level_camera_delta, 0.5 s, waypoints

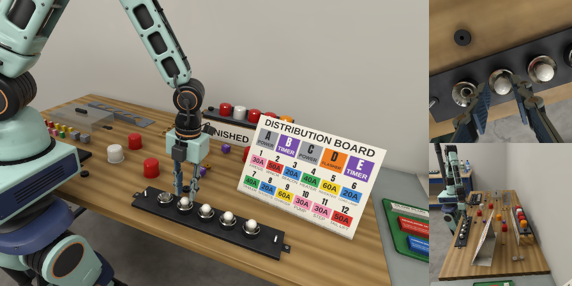R -45 478 560, -1 100 0, 90 1 -43, 33. Base. Camera 558, 4 49 87, 100 -8 0

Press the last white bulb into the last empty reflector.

R482459643503500498505 B500500500
